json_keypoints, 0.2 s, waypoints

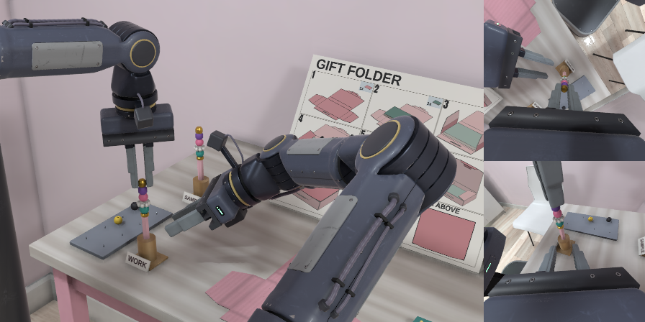R 488 80 79, -17 81 -57, 98 17 -5, 32. L 475 133 159, 0 0 -100, -53 85 0, 13. Base. Camera -455 -413 717, 83 33 -44, 36 -93 -1
{"right": {"points": [508.0, -17.3, 146.8, 462.7, 75.3, 80.1, 513.5, 83.9, 77.5]}, "left": {"points": [475.0, 132.8, 279.2, 466.3, 146.7, 159.2, 483.6, 119.1, 159.2]}, "base": [0.0, 0.0, 0.000]}

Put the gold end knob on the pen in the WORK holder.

{"right": {"points": [514.1, -1.4, 130.8, 462.9, 89.9, 66.7, 512.7, 103.4, 66.9]}, "left": {"points": [474.6, 133.4, 279.3, 474.8, 148.5, 159.3, 474.4, 118.3, 159.3]}, "base": [0.1, 0.0, 0.000]}
